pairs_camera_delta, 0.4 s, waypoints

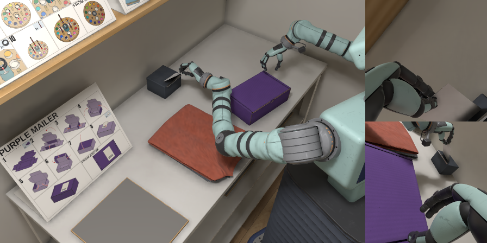R 388 -235 1620, 0 78 62, -100 -2 3, 34, tips 13 16 104, 18 63 105, 4 62 105. L 4 -213 1571, -64 4 77, 46 82 34, 0, tips 13 -35 103, 18 -43 105, 4 -45 105. Base. Camera 1140, 0 -69 -72

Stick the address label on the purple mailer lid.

R: position x=-1 y=+1 z=+1 rotation rx=+0.0 ry=+0.1 rz=+0.0 grip=-1 thumb thumb_x=+0 thumb_y=-1 thumb_z=+0 index index_x=-1 index_y=+0 index_z=+0 middle middle_x=+0 middle_y=+1 middle_z=+0 | L: position x=+50 y=-14 z=-29 rotation rx=+5.9 ry=-3.9 rz=+6.4 thumb thumb_x=+2 thumb_y=-15 thumb_z=-7 index index_x=-1 index_y=+13 index_z=-6 middle middle_x=+0 middle_y=+6 middle_z=-3 | base forward=+0 left=+0 turn_left=+0.0
